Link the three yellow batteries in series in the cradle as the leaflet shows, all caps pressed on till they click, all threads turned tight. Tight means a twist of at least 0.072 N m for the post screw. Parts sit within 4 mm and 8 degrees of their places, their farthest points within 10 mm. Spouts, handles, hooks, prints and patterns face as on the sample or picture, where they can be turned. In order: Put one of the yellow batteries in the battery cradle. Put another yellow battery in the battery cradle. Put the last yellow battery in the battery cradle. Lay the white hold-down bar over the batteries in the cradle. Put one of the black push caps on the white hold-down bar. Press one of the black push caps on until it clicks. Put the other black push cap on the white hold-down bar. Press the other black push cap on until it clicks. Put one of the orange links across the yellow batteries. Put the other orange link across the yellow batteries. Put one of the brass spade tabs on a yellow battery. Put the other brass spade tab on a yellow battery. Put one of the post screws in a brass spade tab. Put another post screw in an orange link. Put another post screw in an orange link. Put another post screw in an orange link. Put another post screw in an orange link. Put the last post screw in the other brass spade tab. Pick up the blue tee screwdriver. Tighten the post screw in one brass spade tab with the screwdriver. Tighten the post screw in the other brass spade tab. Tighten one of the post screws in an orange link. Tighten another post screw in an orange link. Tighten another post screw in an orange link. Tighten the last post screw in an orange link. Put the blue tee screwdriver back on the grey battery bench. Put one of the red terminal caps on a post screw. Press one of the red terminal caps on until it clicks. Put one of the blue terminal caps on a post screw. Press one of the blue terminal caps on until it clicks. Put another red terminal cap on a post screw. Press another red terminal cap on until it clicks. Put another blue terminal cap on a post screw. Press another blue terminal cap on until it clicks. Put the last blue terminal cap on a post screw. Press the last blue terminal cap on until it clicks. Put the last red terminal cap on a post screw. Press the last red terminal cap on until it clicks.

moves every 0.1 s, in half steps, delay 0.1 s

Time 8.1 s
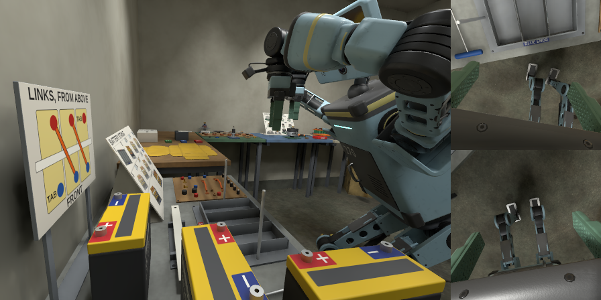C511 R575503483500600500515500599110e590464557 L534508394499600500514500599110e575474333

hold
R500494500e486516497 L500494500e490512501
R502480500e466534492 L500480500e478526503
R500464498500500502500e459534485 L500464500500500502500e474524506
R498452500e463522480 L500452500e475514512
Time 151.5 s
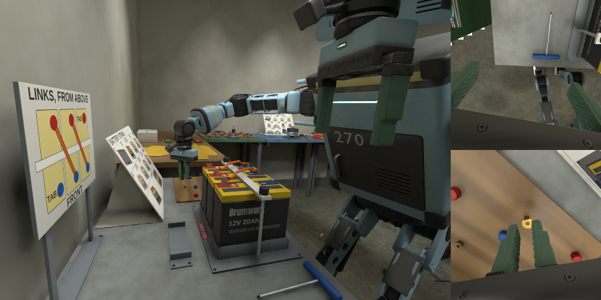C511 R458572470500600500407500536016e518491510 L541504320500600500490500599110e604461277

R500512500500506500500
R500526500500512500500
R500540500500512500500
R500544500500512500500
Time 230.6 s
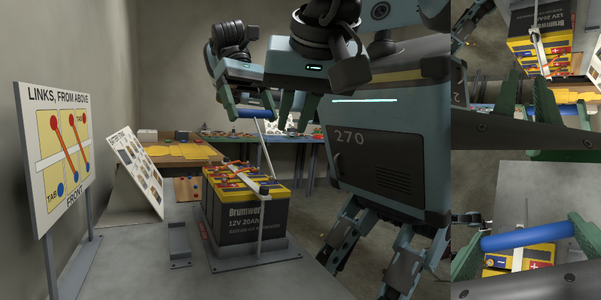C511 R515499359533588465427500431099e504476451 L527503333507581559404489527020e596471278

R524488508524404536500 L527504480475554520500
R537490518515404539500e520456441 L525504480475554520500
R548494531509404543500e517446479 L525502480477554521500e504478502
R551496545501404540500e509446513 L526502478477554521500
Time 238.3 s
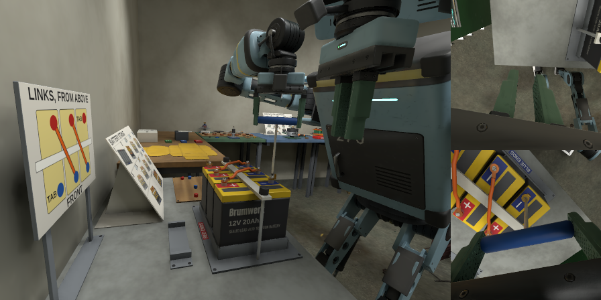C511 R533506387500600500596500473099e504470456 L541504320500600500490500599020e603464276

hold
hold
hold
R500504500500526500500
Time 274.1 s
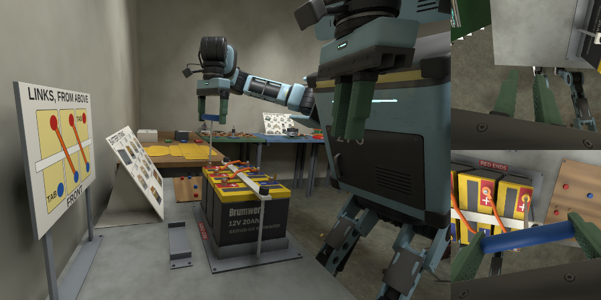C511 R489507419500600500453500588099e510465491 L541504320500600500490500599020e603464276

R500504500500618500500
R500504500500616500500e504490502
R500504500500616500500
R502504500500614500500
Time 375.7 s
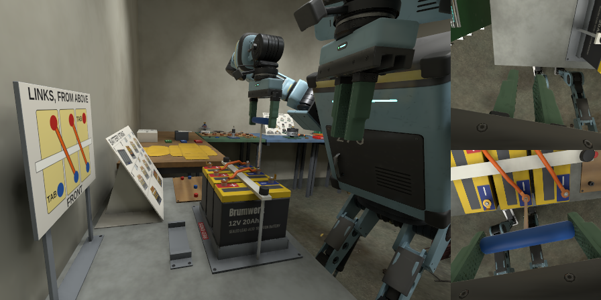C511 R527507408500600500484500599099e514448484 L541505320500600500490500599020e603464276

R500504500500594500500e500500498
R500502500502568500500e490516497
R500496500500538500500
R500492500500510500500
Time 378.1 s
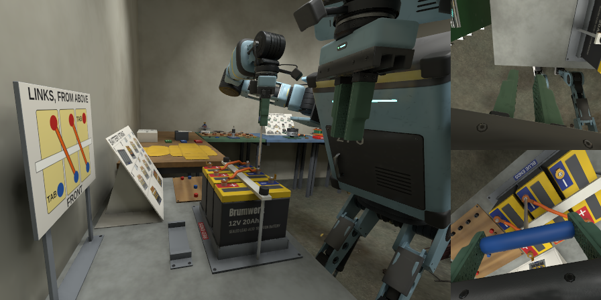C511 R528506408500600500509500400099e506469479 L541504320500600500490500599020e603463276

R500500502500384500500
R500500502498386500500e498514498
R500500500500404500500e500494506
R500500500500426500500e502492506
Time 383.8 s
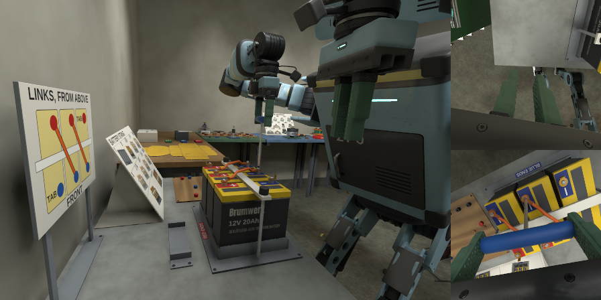C511 R528506408500600501530500405099e506470479 L541505320500600500490500599020e603464276

R500498500498386500500e496514496
R500500502500402500500e500502500
R500500502500426500500
R500506500500458500500
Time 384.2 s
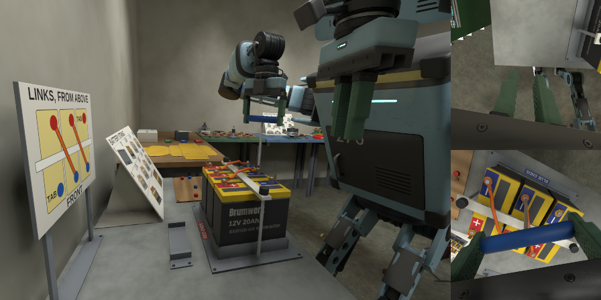C511 R528506408500600500588500453099e505472479 L541504320500600500490500599020e603463276

R500512500
R500510500500498500500
hold
hold
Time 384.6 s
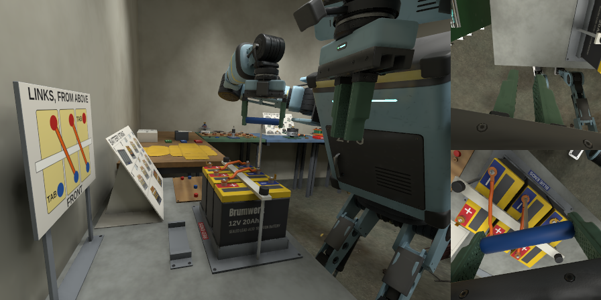C511 R528507408500600500594500465099e505473479 L541505320500600500490500599020e603464276

R500504500500526500500
R500504500500554500500e502486506
R500504498500582500500
R500504498500606500500
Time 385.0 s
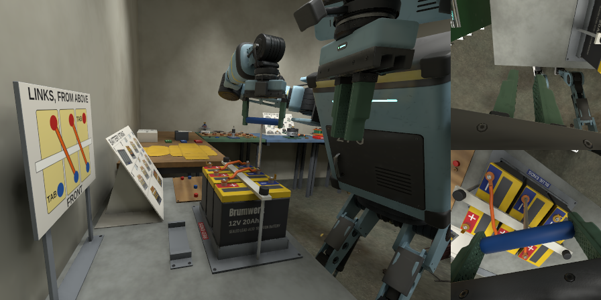C511 R528507408500600500581500441099e506471479 L541505320500600500490500599020e603464276

R500504498500616500500e504484506
R500504498498618500500
R500504498498618500500e507476511
R500504498500618500500
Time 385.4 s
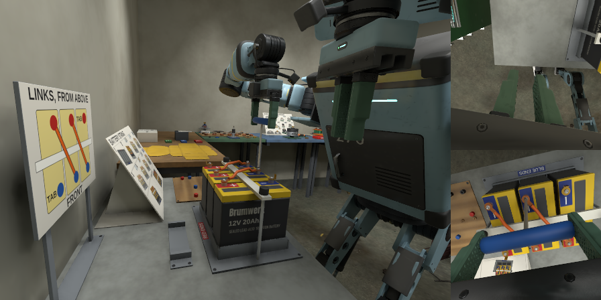C511 R528507408500600500508500400099e507467480 L541504320500600500490500599020e603464276

R498504498500616500500
R498504498500618500500e506482504
R498504500498618500500
R498504500498618500500e507482509
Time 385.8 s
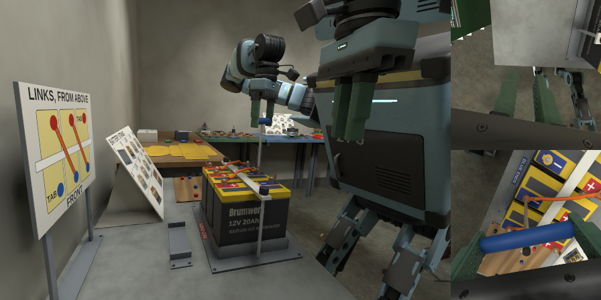C511 R528507408500600501429500430099e508463481 L541505320500600500490500599020e603464276

R498504498500618500500
R498504498500618500500e510474505
R498504500500616500500
R500504502500618502500
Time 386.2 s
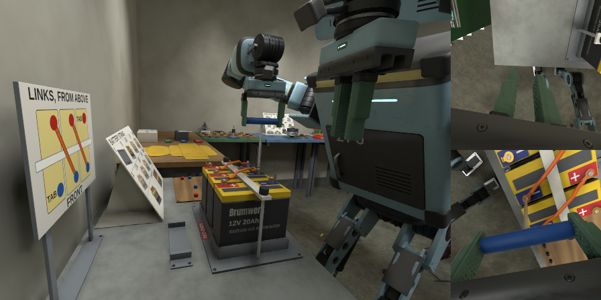C511 R527507407500600501400500510099e510458482 L541505320500600500490500599020e603464276

R500504502500618502500e510478505
R498504500500618500500
R498504500500618500500e510478505
R500506502500616500500
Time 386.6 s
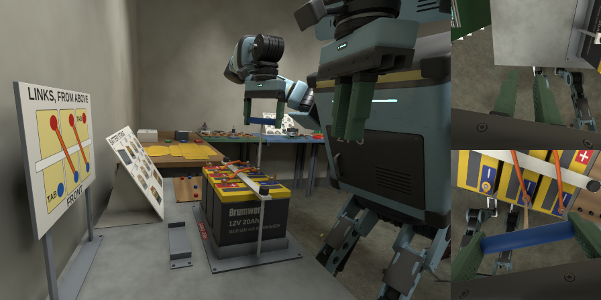C511 R527507408500600500444500583099e512453483 L541504320500600500490500599020e603463276

R500506502500616502500e512476505
R500506502500614500500
R500506500500594500500e502498500
R500504500500570500500
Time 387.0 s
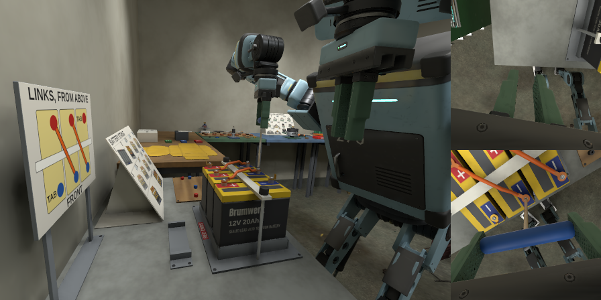C511 R527507408500600500524500597099e514450484 L541505320500600500490500599020e603464276

R500498500500538500500
R500492500500510500500
R500492500500478500500
R500496500500448500500
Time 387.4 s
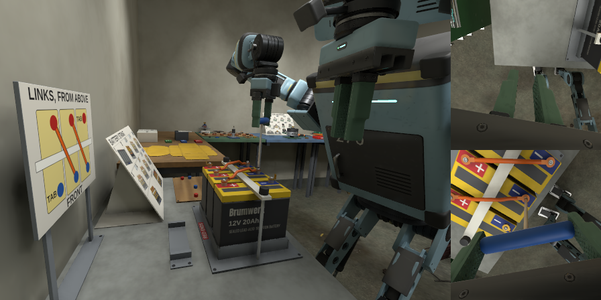C511 R527506408500600500543500590099e514450484 L541504320500600500490500599020e603464276

R500500500500418500500
R498500498500396500500
R498500498500386500500e488522495
R500500500500386500500
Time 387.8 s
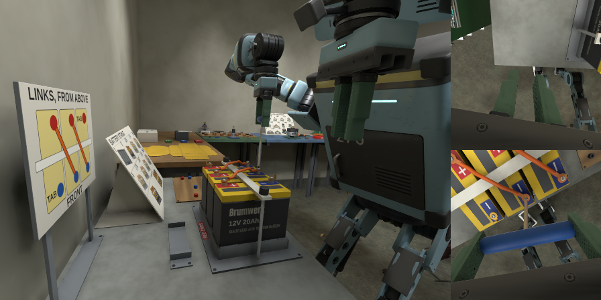C511 R527506408500600500479500598099e511455483 L541504320500600500490500599020e603463276

R500500500500386500500
R500500498500386500500e494512496
R500500498500390500500e498504498
R502498498500392500500
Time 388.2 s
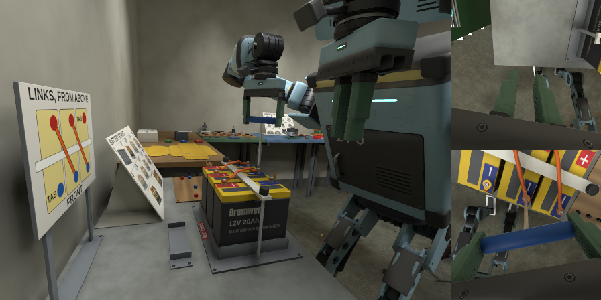C511 R527506408500600500412500548099e510458482 L541505320500600500490500599020e603464276

R502500500500390500500e492520495
R500500500500386500500
R502500500500386500500e492520493
R502500500500386500500
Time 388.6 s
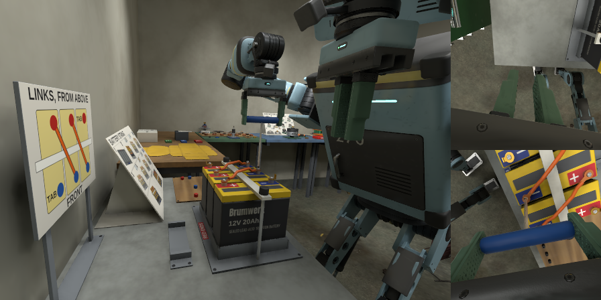C511 R527506407500600500406500466099e508463481 L541504320500600500490500599020e603464276

R502500500500384500500e494516496
R500500500500384500500
R500498500500384500500
R500500500500386500500e494518496
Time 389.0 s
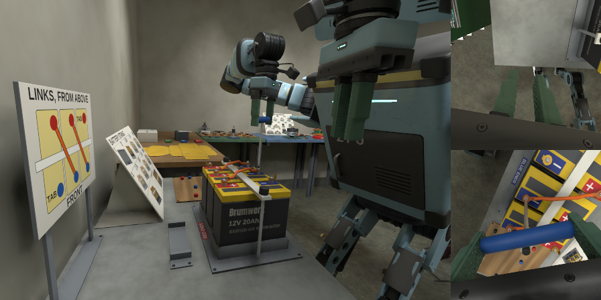C511 R528506407500600500466500406099e506467480 L541505320500600500490500599020e603464276

R500500500498386500500
R502500502500384500500
R500500502500384500500e496518496
R500500502500386500500
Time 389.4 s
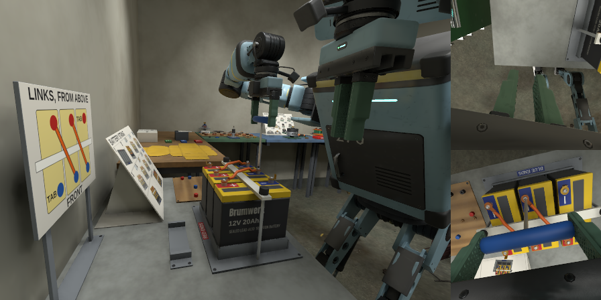C511 R528506408500600500550500413099e505471479 L541505320500600500490500599020e603464276

R500500502500402500500e498504500
R500500500500426500500
R500504500498458500500
R500510500
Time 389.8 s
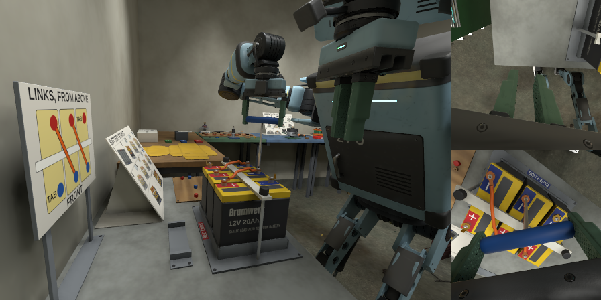C511 R528507408500600500592500462099e505473479 L541505320500600500490500599020e603464276

R500508500500498500500
hold
R500504500
hold
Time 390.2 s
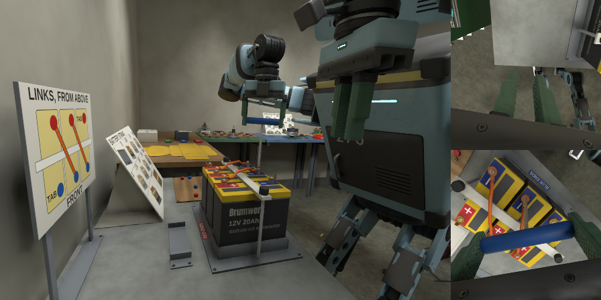C511 R528507408500600500594500465099e505474479 L541505320500600500490500599020e603464276

R500504500500502500500
R500504500500522500500
R500504500500546500500
R500504498500576498500e502486506
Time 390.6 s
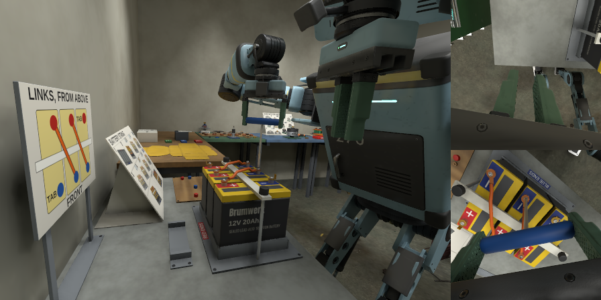C511 R528507408500600500587500450099e505473479 L541505320500600500490500599020e603464276

R500504498500602498500
R500504498500614500500e506478504
R500504498500616500500
R500504498500618500500
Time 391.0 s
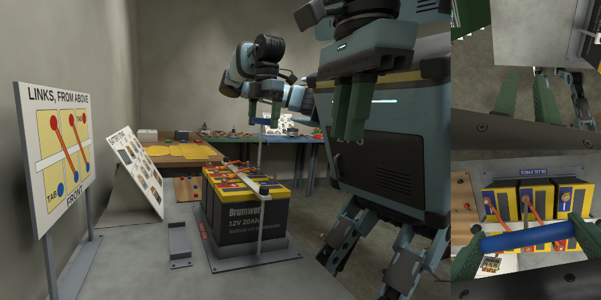C511 R528507408500600500524500403099e506469480 L541505320500600500490500599020e603464276

R500504498498618500500e505482508
R500504498498618500500
R500504498500618500500e506480506
R498504498500618500500
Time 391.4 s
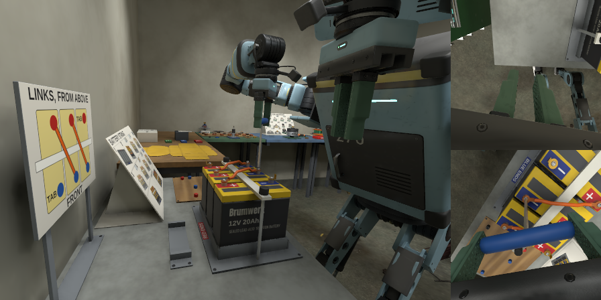C511 R528508408500600500440500420099e507464481 L541505320500600500490500599020e603464276

R498504498498616500500e508480507
R498504500498616500500
R498504500498616500500e510478507
R498504500500618500500
